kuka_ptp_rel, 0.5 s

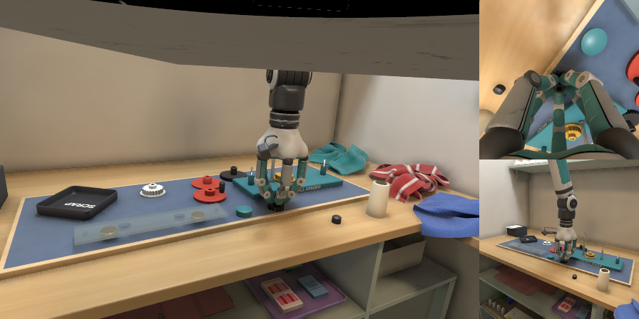R joints -5 54 102 1 23 -1, 565 45 43, 0 0 -100, 100 9 0, 12, tips 0 -14 146, 14 -5 147, 8 11 146, -8 11 146, -13 -4 147. Torso joints 861. Camera -28 181 289, 96 -8 -27, -7 -100 5

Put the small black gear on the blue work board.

GRIP(18.2)
SET_thumb({thumb_x 0.0, thumb_y -14.4, thumb_z 5.7})
SET_index({index_x 19.0, index_y -6.8, index_z 9.9})
SET_middle({middle_x 11.9, middle_y 13.7, middle_z 8.8})
SET_ring({ring_x -12.0, ring_y 13.1, ring_z 8.9})
SET_little({little_x -19.9, little_y -4.4, little_z 10.0})
